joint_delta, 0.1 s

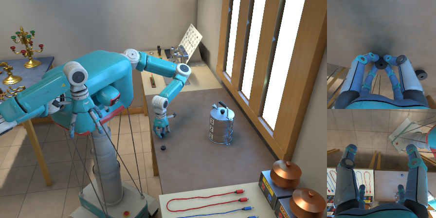R joints 91 86 -49 124 124 -107 -23, 314 -301 1161, 0 0 -100, 0 100 0, 126, tips 0 -73 123, 72 0 123, 0 72 123, -72 0 123. L joints 56 50 -77 126 -118 84 103, 315 179 796, 1 0 -100, 96 27 1, 20, tips 0 15 123, 17 0 123, 0 -18 123, -17 0 123. Torso joints 436. Base. Camera 1040 -822 1761, -49 69 -54, 83 56 -3

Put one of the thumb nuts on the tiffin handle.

L507506507510512507503486t500488494i484500492m500519490r516500492
